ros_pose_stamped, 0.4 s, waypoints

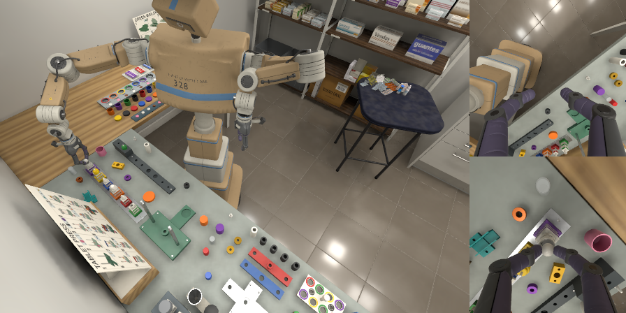R 374 -521 102, 0 0 -100, -99 -16 0, 14, tips 0 -16 146, 0 15 146. L 286 244 301, 1 0 -100, 93 36 1, 37, tips 0 27 146, 0 -27 147. Base. Camera 948 287 1081, -60 -6 -80, -16 99 4
right_pose: {position: {x: 0.3735, y: -0.5215, z: 0.1025}, orientation: {x: 0.762, y: -0.647, z: -0.002, w: 0.001}}
right_gripper: {position: 0.0144}
right_thumb: {thumb_x: 0.0000, thumb_y: -0.0157, thumb_z: 0.1457}
right_index: {index_x: 0.0000, index_y: 0.0152, index_z: 0.1463}
left_pose: {position: {x: 0.2858, y: 0.2440, z: 0.3013}, orientation: {x: 0.565, y: 0.825, z: 0.003, w: 0.001}}
left_gripper: {position: 0.0373}
left_thumb: {thumb_x: 0.0000, thumb_y: 0.0272, thumb_z: 0.1460}
left_index: {index_x: 0.0000, index_y: -0.0267, index_z: 0.1467}
base: {forward: 0.0000, left: 0.0000, turn_left: 0.000}

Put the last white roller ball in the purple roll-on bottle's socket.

right_pose: {position: {x: 0.3739, y: -0.5215, z: 0.0918}, orientation: {x: 0.762, y: -0.647, z: -0.002, w: 0.001}}
right_gripper: {position: 0.0000}
right_thumb: {thumb_x: 0.0000, thumb_y: -0.0065, thumb_z: 0.1423}
right_index: {index_x: 0.0000, index_y: 0.0010, index_z: 0.1409}
left_pose: {position: {x: 0.2859, y: 0.2440, z: 0.3012}, orientation: {x: 0.565, y: 0.825, z: 0.002, w: 0.001}}
left_gripper: {position: 0.0374}
left_thumb: {thumb_x: 0.0000, thumb_y: 0.0266, thumb_z: 0.1459}
left_index: {index_x: 0.0000, index_y: -0.0267, index_z: 0.1466}
base: {forward: -0.0001, left: 0.0002, turn_left: 0.000}
